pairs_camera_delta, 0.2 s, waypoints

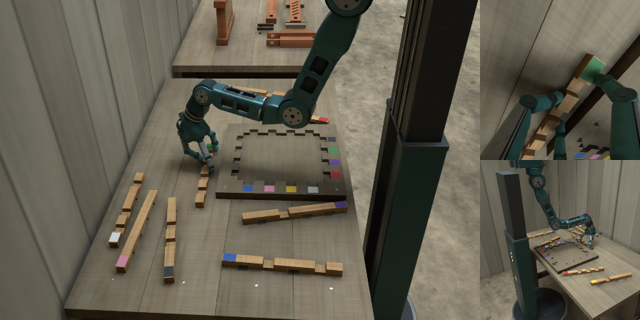R -117 -3 1494, 21 78 59, 98 -13 -18, 72, tips 0 -3 150, 56 32 155, -57 33 155. Base. Camera 890, -4 -80 -60

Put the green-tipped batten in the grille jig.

position x=+0 y=-7 z=-5 rotation rx=+0.0 ry=+0.1 rz=+0.0 grip=-15 thumb thumb_x=+0 thumb_y=+9 thumb_z=-5 index index_x=-8 index_y=-4 index_z=+1 middle middle_x=+8 middle_y=-4 middle_z=+1
